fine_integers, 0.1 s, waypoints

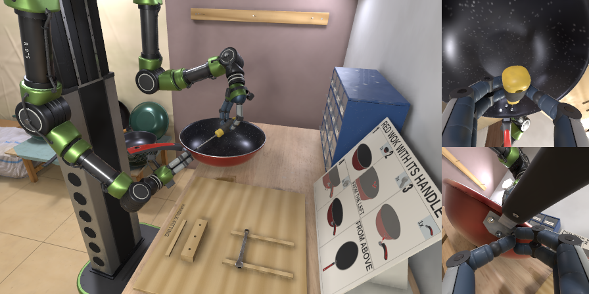R 309 5 941, 54 73 41, 48 -67 57, 0, tips 0 -8 129, 12 8 131, -12 4 129. L 401 142 1011, -11 -26 -96, 78 -62 8, 25, tips 0 21 144, 12 -21 145, -12 -21 146. Base. Camera 679 -742 1439, -29 82 -49, 94 34 2
30875,485,94110,-11097,-11466,-24445,0,0,-808,12933,1152,783,13085,-1152,394,12886,40117,14158,101060,26470,12576,-3136,2515,0,2107,14416,1151,-2124,14497,-1152,-2111,14600,0,0,0

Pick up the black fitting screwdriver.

30867,475,94091,-11098,-11575,-24303,54,0,-415,12702,1151,364,12858,-1151,352,12857,40270,14138,101198,27164,15522,-5110,1069,0,-548,13156,1151,166,13559,-1152,216,13678,56,-2,-1
